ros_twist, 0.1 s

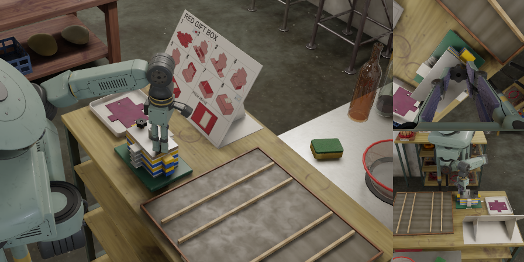R 545 234 128, 0 0 -100, -52 -86 0, 30. Base. Camera 275 -860 1126, 24 72 -65, 95 -30 3

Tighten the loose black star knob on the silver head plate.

twist: {linear: {x: 0.000, y: 0.000, z: 0.000}, angular: {x: 0.00, y: 0.00, z: -1.25}}
gripper: {position: 0.018}
cmd_vel: {linear: {x: 0.000, y: 0.000}, angular: {z: 0.00}}
